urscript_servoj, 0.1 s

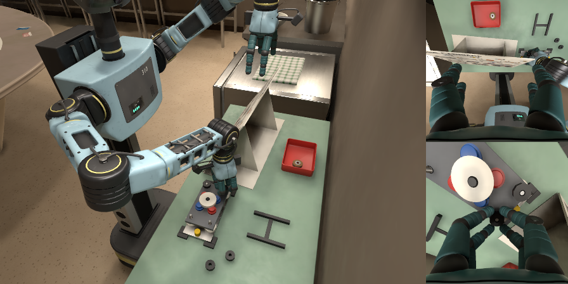R joints 95 37 -103 106 91 -79 -62, 447 -114 63, 0 0 -100, -64 77 0, 7, tips 19 -12 131, 19 12 131, -19 12 131, -19 -12 131. L joints 126 14 -91 57 -63 115 -41, 491 88 402, 0 0 -100, 0 -100 0, 112, tips 19 66 131, 19 -66 131, -19 -66 131, -19 66 131. Torso joints 656. Base. Camera 640 -609 729, -30 68 -67, 93 37 -5
servoj([1.6665, 0.6494, -1.8012, 1.8455, 1.5951, -1.3811, -1.0768]) # right
rq_move(238) # right
set_thumb([0.019, -0.012, 0.131]) # right
set_index([0.019, 0.012, 0.131]) # right
set_middle([-0.019, 0.012, 0.131]) # right
set_ring([-0.019, -0.012, 0.131]) # right
servoj([2.2030, 0.2455, -1.5887, 0.9972, -1.1020, 2.0037, -0.7201]) # left
rq_move(0) # left
set_thumb([0.019, 0.066, 0.131]) # left
set_index([0.019, -0.066, 0.131]) # left
set_middle([-0.019, -0.066, 0.131]) # left
set_ring([-0.019, 0.066, 0.131]) # left
set_torso([0.656])
set_base([0.000, 0.000, 0.0000])

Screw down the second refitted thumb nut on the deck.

servoj([1.6501, 0.6513, -1.7861, 1.8438, 1.5866, -1.3901, -1.7408]) # right
set_index([0.019, 0.011, 0.130]) # right
servoj([2.2019, 0.2469, -1.5889, 1.0001, -1.1021, 2.0020, -0.7189]) # left
set_base([0.000, 0.000, -0.0001])
